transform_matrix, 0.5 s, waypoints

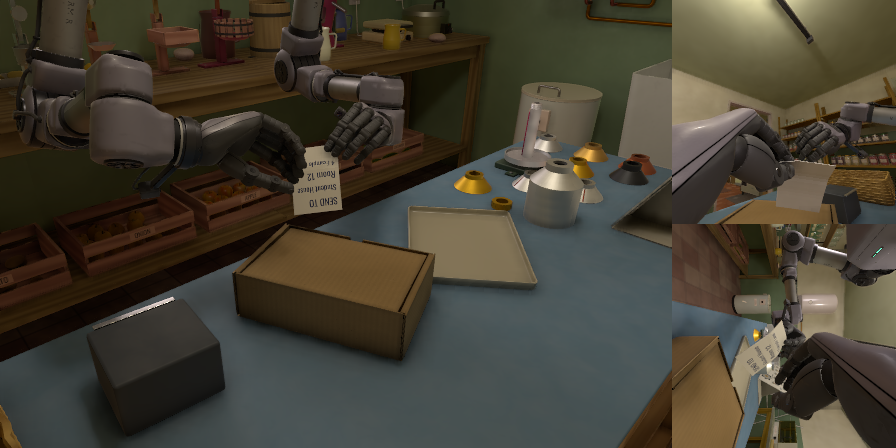R 406 -113 187, 57 61 -56, -56 78 28, 10, tips 15 34 124, 22 59 125, 5 59 125, -12 60 121, -31 61 109. L 346 9 190, 24 -90 -36, -57 17 -80, 0, tips 15 -40 124, 21 -51 125, 5 -54 125, -12 -58 121, -29 -49 109. Base. Camera 984 -467 471, -71 54 -46, 60 80 0
right matrix: -0.607 -0.557 0.567 0.406 -0.151 0.781 0.606 -0.113 -0.780 0.282 -0.558 0.187; gripper: 0.010; thumb: 0.015 0.034 0.124; index: 0.022 0.059 0.125; middle: 0.005 0.059 0.125; ring: -0.012 0.060 0.121; little: -0.031 0.061 0.109
left matrix: -0.785 -0.570 0.244 0.346 -0.400 0.166 -0.901 0.009 0.473 -0.805 -0.358 0.190; gripper: 0.000; thumb: 0.015 -0.040 0.124; index: 0.021 -0.051 0.125; middle: 0.005 -0.054 0.125; ring: -0.012 -0.058 0.121; little: -0.029 -0.049 0.109
base: 0.000 0.000 0.000

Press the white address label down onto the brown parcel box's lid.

right matrix: -0.654 -0.510 0.559 0.408 -0.099 0.790 0.605 -0.117 -0.750 0.340 -0.567 0.185; thumb: 0.015 0.034 0.125; index: 0.021 0.059 0.126; middle: 0.005 0.059 0.126
left matrix: -0.785 -0.570 0.244 0.368 -0.401 0.166 -0.901 0.005 0.473 -0.805 -0.359 0.190; thumb: 0.016 -0.044 0.123; index: 0.021 -0.047 0.123; middle: 0.005 -0.052 0.124; ring: -0.012 -0.059 0.121; little: -0.029 -0.050 0.109
base: 0.000 -0.001 0.000
